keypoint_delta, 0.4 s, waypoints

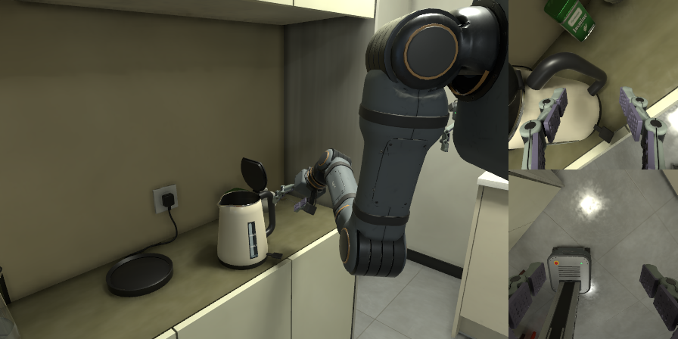R 653 272 1014, 0 100 0, 100 0 -2, 106. L 90 396 929, -47 68 56, 87 47 16, 64. Camera 562, -1 30 96, 100 3 0

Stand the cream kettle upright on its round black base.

R500500500 L451575562491494507494490503
